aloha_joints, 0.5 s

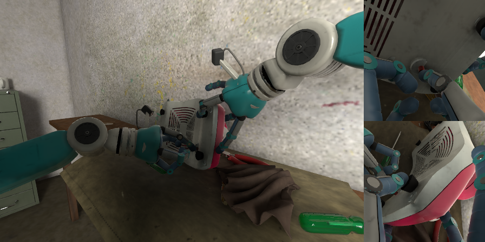R joints 91 0 -70 60 82 -32 102, 482 290 161, 18 83 -53, 92 -33 -20, 55, tips 0 -35 123, 75 0 122, 0 34 123, -78 0 120. L joints -12 39 7 126 75 -31 145, 441 322 85, 84 -51 -20, 14 -14 98, 5, tips 0 -1 123, 19 0 91, 0 -19 91, -19 0 91. Torso joints 312. Head 44 12. Camera 145 65 234, 70 68 -21, 69 -72 0
[-0.207, 0.681, 0.121, 2.197, 1.302, -0.547, 2.532, 0.04, 0.000, -0.001, 0.123, 0.019, 0.000, 0.091, 0.000, -0.019, 0.091, -0.019, 0.000, 0.091, 1.591, 0.002, -1.213, 1.046, 1.427, -0.565, 1.773, 0.44, 0.000, -0.035, 0.123, 0.075, 0.000, 0.122, 0.000, 0.034, 0.123, -0.078, 0.000, 0.120, 0.312, 0.768, 0.211]

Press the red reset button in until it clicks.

[-0.190, 0.677, 0.112, 2.184, 1.292, -0.549, 2.537, 0.05, 0.000, 0.001, 0.124, 0.019, 0.000, 0.091, 0.000, -0.019, 0.091, -0.019, 0.000, 0.090, 1.587, 0.002, -1.211, 1.045, 1.431, -0.561, 1.767, 0.32, 0.000, -0.015, 0.116, 0.075, 0.000, 0.122, 0.000, 0.007, 0.113, -0.076, 0.000, 0.122, 0.312, 0.767, 0.212]
